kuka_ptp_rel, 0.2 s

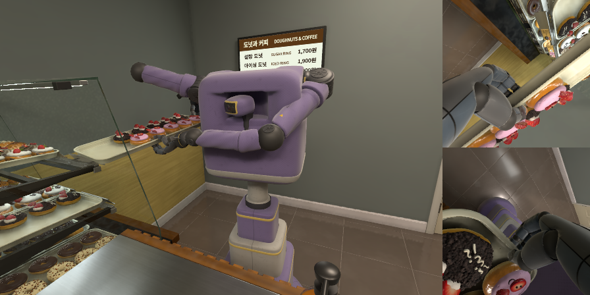R joints -35 113 -138 138 -126 -77 -20, -104 -380 1199, 78 20 -60, -63 32 -71, 0, tips 16 35 105, 26 51 105, 7 51 105. L joints 59 -21 -92 73 -104 16 -16, 253 -377 1173, -12 -92 38, 11 37 92, 18, tips 17 -30 103, 26 -63 106, 7 -63 106. Torso joints 508. Camera 1048 269 1422, -88 -38 -29, -38 92 -6

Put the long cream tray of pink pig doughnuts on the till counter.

R: PTP_REL {A1 -1.06, A2 -1.92, A3 0.40, A4 -0.46, A5 0.66, A6 -2.08, A7 -1.30}
L: PTP_REL {A1 0.41, A2 0.10, A3 0.54, A4 0.78, A5 -2.19, A6 0.53, A7 1.57}
L: GRIP(3.0)
SET_torso({t1 -1.1})
